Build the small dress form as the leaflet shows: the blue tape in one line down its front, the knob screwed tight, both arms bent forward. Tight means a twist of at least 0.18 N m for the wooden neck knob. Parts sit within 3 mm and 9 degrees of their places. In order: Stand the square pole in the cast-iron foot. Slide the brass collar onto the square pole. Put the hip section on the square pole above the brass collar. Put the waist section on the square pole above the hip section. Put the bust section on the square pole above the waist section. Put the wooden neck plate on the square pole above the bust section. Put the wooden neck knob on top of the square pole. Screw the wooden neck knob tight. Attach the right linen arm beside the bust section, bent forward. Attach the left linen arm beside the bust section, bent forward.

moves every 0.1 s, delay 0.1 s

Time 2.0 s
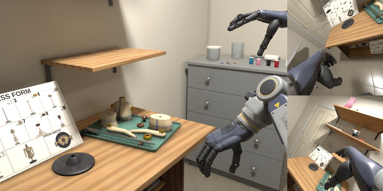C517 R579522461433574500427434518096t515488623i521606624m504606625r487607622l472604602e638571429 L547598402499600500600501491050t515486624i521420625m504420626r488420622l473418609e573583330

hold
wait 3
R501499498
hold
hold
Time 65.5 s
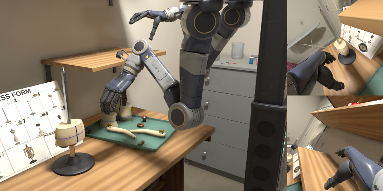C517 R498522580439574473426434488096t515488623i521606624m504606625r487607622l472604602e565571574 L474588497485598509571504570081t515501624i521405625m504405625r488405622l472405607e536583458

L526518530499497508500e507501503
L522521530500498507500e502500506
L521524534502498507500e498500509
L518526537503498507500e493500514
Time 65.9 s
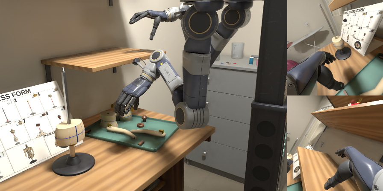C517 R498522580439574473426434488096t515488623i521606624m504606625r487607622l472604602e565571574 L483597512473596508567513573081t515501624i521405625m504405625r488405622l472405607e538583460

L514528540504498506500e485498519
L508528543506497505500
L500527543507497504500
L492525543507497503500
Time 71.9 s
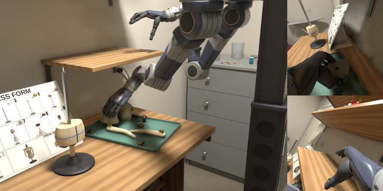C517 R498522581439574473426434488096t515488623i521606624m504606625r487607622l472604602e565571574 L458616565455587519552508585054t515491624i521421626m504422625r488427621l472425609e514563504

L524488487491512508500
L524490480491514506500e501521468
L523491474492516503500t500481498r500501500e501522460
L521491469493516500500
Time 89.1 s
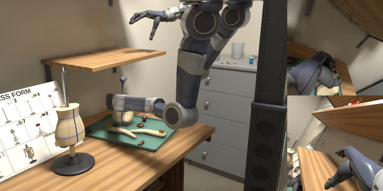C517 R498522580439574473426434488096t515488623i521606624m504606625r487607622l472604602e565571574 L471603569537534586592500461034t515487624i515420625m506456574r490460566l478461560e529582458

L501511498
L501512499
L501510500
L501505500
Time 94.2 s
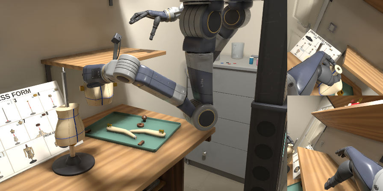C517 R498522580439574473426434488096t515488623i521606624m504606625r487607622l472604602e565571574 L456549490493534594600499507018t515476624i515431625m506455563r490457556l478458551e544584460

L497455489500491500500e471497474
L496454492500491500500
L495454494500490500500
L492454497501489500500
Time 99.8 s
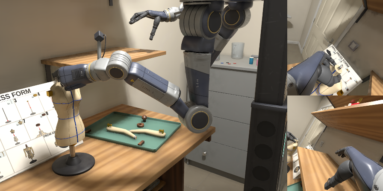C517 R498522580439574473426434488096t515488623i521606624m504606625r487607622l472604602e565571574 L432552476453534582587500550022t515478624i515427625m506455563r490457556l478458551e540583456

Lt500508500i500493500m500501507r500503503l501503503
Lm500502507r500501505l500502504
Lt500503500m500501507r500501504l501502506
Lm500500505
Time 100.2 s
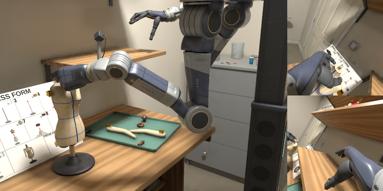C517 R498522580439574473426434488096t515488623i521606624m504606625r487607622l472604602e565571574 L432552476453534582587499550032t515486624i515420625m506457570r490459561l478460555e540583456

Lr500500502l501500504
Lm500499502r500500502l500500502
Lr500500502l500500502
Lr500500502
Lr500500502
Lr500500502
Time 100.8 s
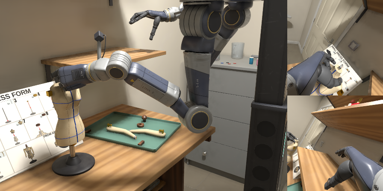C517 R498522580439574473426434488096t515488623i521606624m504606625r487607622l472604602e565571574 L432552476453534582587500550033t515487624i515420625m506456574r490459565l478461560e540583456

hold
Lr500501501
hold
hold
hold
L501500499
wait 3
L506495490
L514492481499500500500
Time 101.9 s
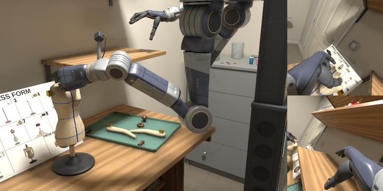C517 R498522580439574473426434488096t515488623i521606624m504606625r487607622l472604602e565571574 L432552476453534582587499550033t515487624i515420625m506456574r490460566l479461560e541583456

L527493482493499499500
L538497491488499498500
L541503506485503497500
L539509521484507496500
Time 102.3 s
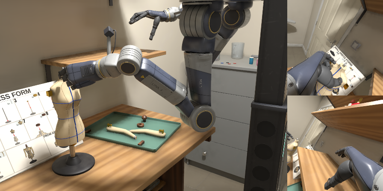C517 R498522580439574473426434488096t515488623i521606624m504606625r487607622l472604602e565571574 L444550470453544576586504551033t515487624i515420625m506456574r490460566l479461560e547584462

L533514530485510495500
L527518534487512494500
L522521537488512494500
L519524539489513493500
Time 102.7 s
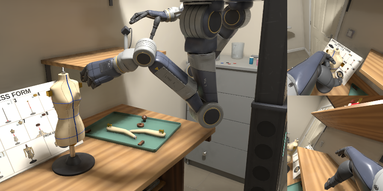C517 R498522580439574473426434488096t515488623i521606624m504606625r487607622l472604602e565571574 L458558484469564571593505536033t515487624i515420625m506456574r490460566l479461560e554583466

L517526540489513493500
L514528540490513494500
L513530540491512494500
L512531539491511495500
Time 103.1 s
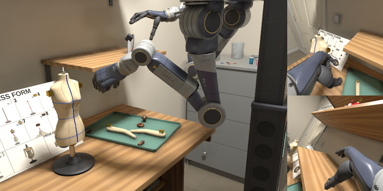C517 R498522580439574473426434488096t515488623i521606624m504606625r487607622l472604602e565571574 L465571502489576564599500517033t515487624i515420625m506456574r490460566l479461560e555583464

L511532539492511496500
L511533538492511496500
L513534537493509497500
L513534536494508498500
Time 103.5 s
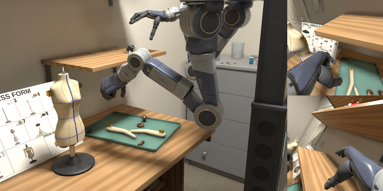C517 R498522580439574473426434488096t515488623i521606624m504606625r487607622l472604602e565571574 L469586519505584554600494501033t515487624i515420625m506456574r490460566l479461560e552583461

L515534535494507499500
L517534535494507500500
L519533535495506501500
L521532534495505502500
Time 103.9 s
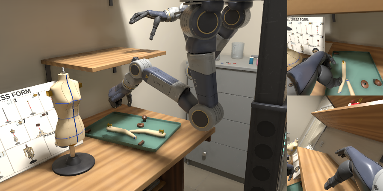C517 R498522580439574473426434488096t515488623i521606624m504606625r487607622l472604602e565571574 L476601535512589545599491490033t515487624i515420625m506456574r490460566l479461560e549583459

L524532534495504503500
L525531534496504504500e475500497
L526528533497503505500e468498499
L525525529497502505500
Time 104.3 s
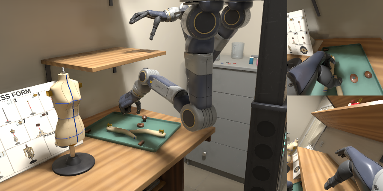C517 R498522580439574473426434488096t515488623i521606624m504606625r487607622l472604602e565571574 L485616551510592537599495485033t515487624i515420625m506456574r490460566l479461560e538583457

L522519524498502504500
L516513517499501503500
L509506508
hold
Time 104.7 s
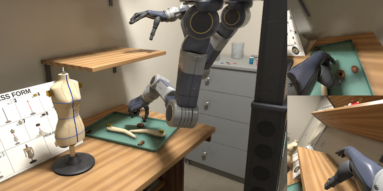C517 R498522580439574473426434488096t515488623i521606624m504606625r487607622l472604602e565571574 L493624561506594534598500482033t515487624i515420625m506456574r490460566l479461560e529582460

hold
hold
hold
hold
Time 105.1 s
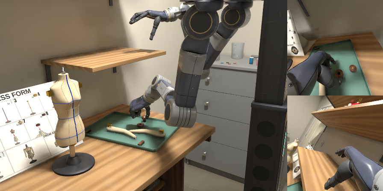C517 R498522580439574473426434488096t515488623i521606624m504606625r487607622l472604602e565571574 L493624561506594534598500482033t515487624i515420625m506456574r490460566l479461560e529582460

hold
L501500499
hold
L500500499
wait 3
L501510499
L502519499
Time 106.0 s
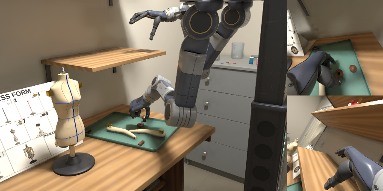C517 R498522580439574473426434488096t515488623i521606624m504606625r487607622l472604602e565571574 L493626560506594534598500482033t515487624i515420625m506456574r490460566l479461560e529582460

L502522499
L500519499
L500511498
L501503499
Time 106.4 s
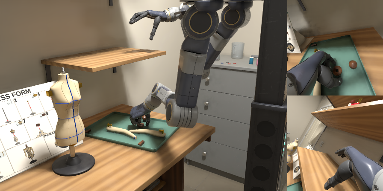C517 R498522580439574473426434488096t515488623i521606624m504606625r487607622l472604602e565571574 L493633560506594534598500482033t515487624i515420625m506456574r490460566l479461560e530582460

L501500499499500500500
Lt500496500i500504500
Lt500495500i500505500
hold
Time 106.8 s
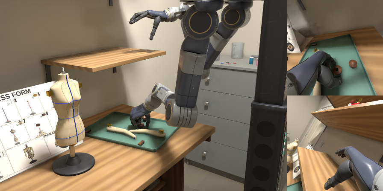C517 R498522580439574473426434488096t515488623i521606624m504606625r487607622l472604602e565571574 L493633560506594533598500482031t515485624i515422625m506456574r490460566l479461560e530582460

Lt500496500i500505500
Lt500496500i500505500
Li500505500
Lt499496500i499505500
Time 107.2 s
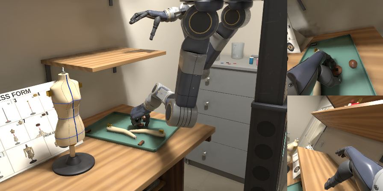C517 R498522580439574473426434488096t515488623i521606624m504606625r487607622l472604602e565571574 L493633560506594533598500482025t516481624i515427626m506456574r490460566l479461560e530582460

Lt499496500i499505500
Lt499496500i500506500
Lt500495500i500507500
Lt500499500i500505500
Lt500496499i501506498
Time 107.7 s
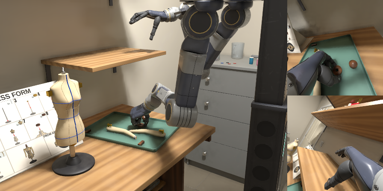C517 R498522580439574473426434488096t515488623i521606624m504606625r487607622l472604602e565571574 L493633560506594533598500482020t515478625i515430626m506456574r490460566l479461560e530582460

Lt500492498i501510497m500500498r500499498l500499498
Lt501488497i502513496m500500497r500500497l501500497
Ll501499497
Lt501488498m500500497r500500497l501499497
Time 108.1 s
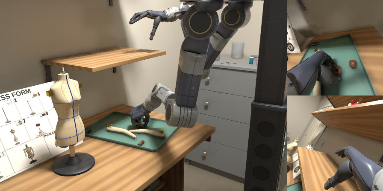C517 R498522580439574473426434488096t515488623i521606624m504606625r487607622l472604602e565571574 L493633560506594533598500482019t515478624i515432625m506456571r490460563l479460557e530582460

Lt500492499i500508499m500500497r500500497l501500498
Lt500494499i500507499m500500497l500500498
Lt501492499i501508499m500500497r500500497l500500498
Lt500490498i501509498m500500497l500500498
Lt501489498i502510498m500500497r500499497l500499498
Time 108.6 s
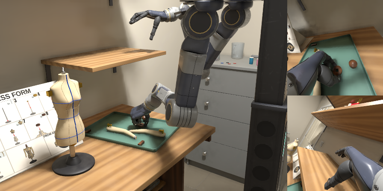C517 R498522580439574473426434488096t515488623i521606624m504606625r487607622l472604602e565571574 L493633560506594533598500482019t515478624i515432626m506456567r490460560l479460554e530582460

Lt501487497i502511497m500500497l500499498
hold
L501498500i501511497m500499498r499499499l500499499
L501488500t501490498i501510497r499499499l500499499
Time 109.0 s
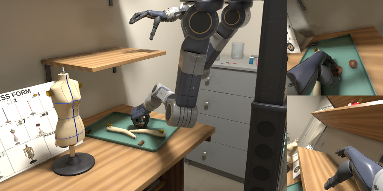C517 R498522580439574473426434488096t515488623i521606624m504606625r487607622l472604602e565571574 L493633560506594533598500482019t516477624i516431625m506456564r490459557l479459552e530582460

L500476499t500491499i500509498
L499468495500498500500t500495499i501506499r500498499e498500498
L498465491500496501500i501505499m500500502r500499501l500501501e499500498
L494463481500490501500t500494499i501506499e506501497
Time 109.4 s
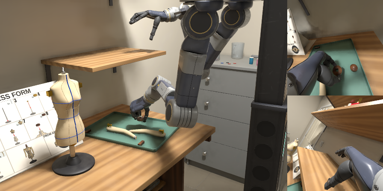C517 R498522580439574473426434488096t515488623i521606624m504606625r487607622l472604602e565571574 L493621559505594534599500485020t515478624i515431625m506455563r490457557l478458551e530582460

L489462471500485501500t501493499i501507499
L483464466500483502500t501491498i501508498
L479466464499482503500t500490498i501510498m500500499r500500499
L477468463499482503500t500489498i501511497l501499499
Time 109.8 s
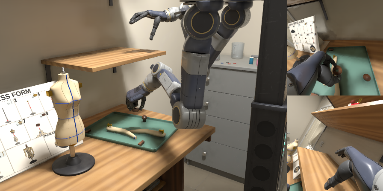C517 R499522580438574473426434488096t515488623i521606624m504606625r487607622l472604602e565571574 L486605545494594533599503510019t516477624i515431625m506455565r490458558l478459552e536583458

L476469463500482503500t500488498i501512497m500500498
L476469463500483503500r500499499
L477468463500484503500t501488498
L479466463500484504500
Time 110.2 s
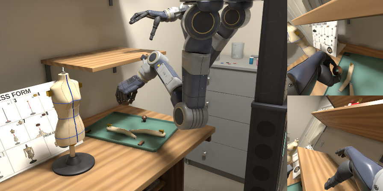C517 R498522580439574473426434488096t515488623i521606624m504606625r487607622l472604602e565571574 L475591528482594530594507535019t515477624i515432625m506455563r490457557l479458551e536583458

L480465463501483504500e477497501
L483464464501483503500e470495501
L485464466500485502500
L489470474500488501500
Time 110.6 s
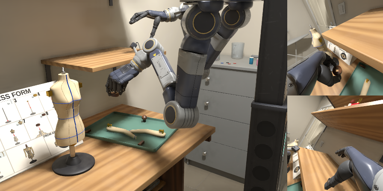C517 R498522580439574473426434488096t515488623i521606624m504606625r487607622l472604602e565571574 L468575512471592525582510556019t515477624i515432625m506455563r490457556l479458551e526581458

L492477481500491501500
L493480484500493501500t501490498i502510498r500500499e495499514
L494480485500493501500t500495499i501505499e510503524
L495481485500493501500t500494499i501506499m500500501r500501501l500501501e514502529
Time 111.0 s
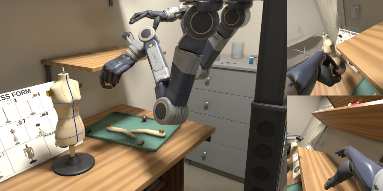C517 R498522580439574473426434488096t515488623i521606624m504606625r487607622l472604602e565571574 L464566504467592522574511566019t515478624i515431625m506455563r490457556l479458551e523581464

L494482485500493501500t500493499i501507499m500500502e511500529
L493482485501492500500t500491498i501509498m500500501e507498530
L492482484501492500500t501491498r500500499e504496530
L490479482500491500500t501493499i501507499r499500500e499492533
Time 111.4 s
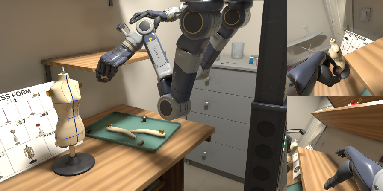C517 R498522580439574473426434488096t515488623i521606624m504606625r487607622l472604602e565571574 L461558498465591520567510574019t515478624i515431625m506455564r490458557l478459552e526580477

L483471476501488500500t501495499i501505499m500500501r500500501e488484543
L476466473502485499500t500493499i501506499l501500501e478475549
L468467473502484497500t500494499m500501502e472466548
L462472476502485496500t500493499i500507499e471460543
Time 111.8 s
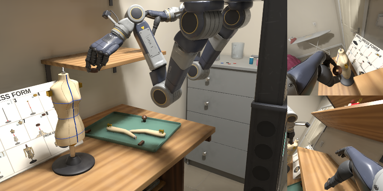C517 R498522580439574473426434488096t515488623i521606624m504606625r487607622l472604602e565571574 L451544487464592514550506586019t515478624i515431626m506455565r490458558l479459553e516569497

L457480479502486496500t501492498i501509498m500500499e474459538
L458486483502488496500t501490498i501510498r500500499l500500499e477460530
R501499499 L466491488501492497500t501489498i502511497m500499498r500499498e483467520
L477494492501495499500t501488498i502512497l500499498e489478511
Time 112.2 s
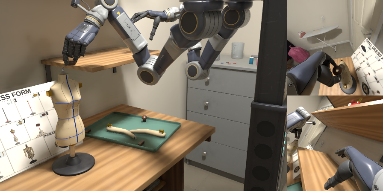C517 R498522580439574473426434488096t515488623i521606624m504606625r487607622l472604602e565571574 L434538479469594512536500593019t515477624i515431626m506455564r490458558l479459552e506552510

L489497495500497501500m500500499e495491504
Lt500490498i501509498m500500499
L501499499t500493499i500506499
Lt500495499i500505499m500500501r500501501l500501501
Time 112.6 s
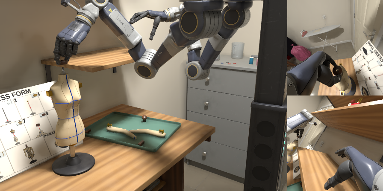C517 R498522580439574473426434488096t515488623i521606624m504606625r487607622l472604602e565571574 L431537478468594511533500594019t515478624i515431625m506455563r490457556l478458551e505549511

Lm500500502l500501502
Lm500501503r500501502
hold
hold
L501503498
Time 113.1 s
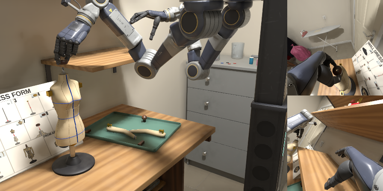C517 R498522580439574473426434488096t515488623i521606624m504606625r487607622l472604602e565571574 L431537478468594511533500594019t515478624i515431625m506456566r490458558l478459553e505550511

L500506497
L500508497
L501508498500501500500
L502509500
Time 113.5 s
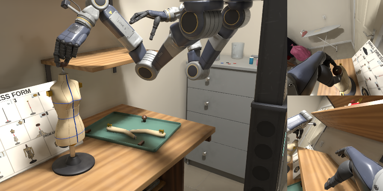C517 R498522580439574473426434488096t515488623i521606624m504606625r487607622l472604602e565571574 L431540477468594511533500594019t515478624i515431625m506456566r490458558l478459553e506552510

L502509500
L501508500
L501508499
L501505499
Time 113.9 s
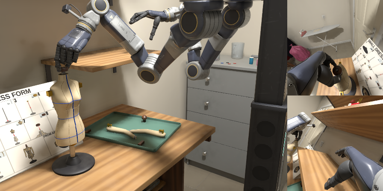C517 R498522580439574473426434488096t515488623i521606624m504606625r487607622l472604602e565571574 L431544477468594511534501594019t515478624i515431625m506456566r490458558l478459553e508555509

hold
hold
L501502499500499500500
L501504499
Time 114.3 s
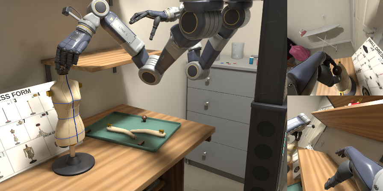C517 R498522580439574473426434488096t515488623i521606624m504606625r487607622l472604602e565571574 L431546477468594511534501594019t515478624i515431625m506456566r490458558l478459553e509555509

L501503499
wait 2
Lt500497500i501503500
Lt500499500i500500501
Lt500502500i500498500
Lt500503500i500497500
Lt500504500i500497499
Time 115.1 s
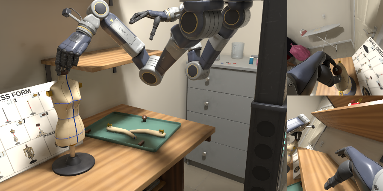C517 R498522580439574473426434488096t515488623i521606624m504606625r487607622l472604602e565571574 L431546477468594511533501594021t515479624i515429626m506456566r490458558l478459553e509556509

Lt500508500i500491500m500500502r500500502l500500501
Lt500506500i500492500m500500505r500501504l501501504
Lm500500506r500501505
Lm500500505r500501504l500500503
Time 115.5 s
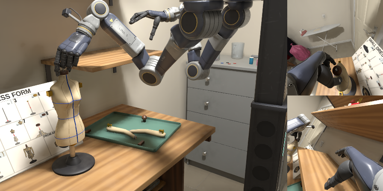C517 R498522580439574473426434488096t515488623i521606624m504606625r487607622l472604602e565571574 L431547477468594511533501594032t515486624i515421626m506456569r490459561l479460555e509556509

Lm500500503r500501503l500500502
Lm500500502l500500502
Lr500500502
hold
Ll500501501
L503494499
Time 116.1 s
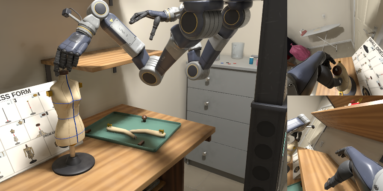C517 R498522580439574473426434488096t515488623i521606624m504606625r487607622l472604602e565571574 L431547477468594511533501594034t515487624i515420626m506456574r490460566l479460559e509556509

L507483497
L509476496e494485510
L509476496e496480515
L507482498e499484513
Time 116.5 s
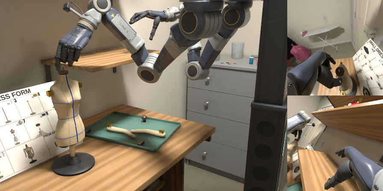C517 R498522580439574473426434488096t515488623i521606624m504606625r487607622l472604602e565571574 L433539476467594511533501594034t515487624i515420626m506456574r490459566l478461559e507550513

hold
L501498499
hold
hold
